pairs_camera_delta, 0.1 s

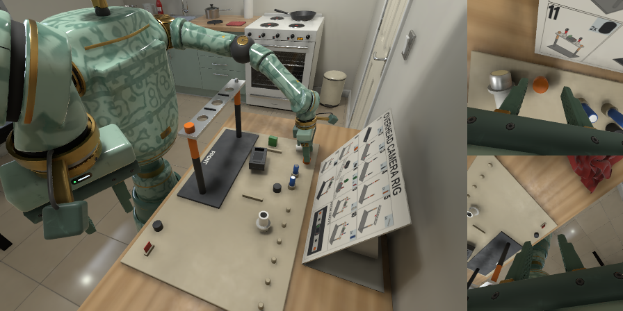R -174 79 325, -8 66 74, -76 44 -47, 41. L 276 -7 876, 23 79 56, -38 61 -70, 54. Base. Camera 632, -5 -76 -64

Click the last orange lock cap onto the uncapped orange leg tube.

R: position x=+1 y=-1 z=+0 | L: position x=+0 y=-1 z=+1 | base forward=+0 left=+0 turn_left=+0.0
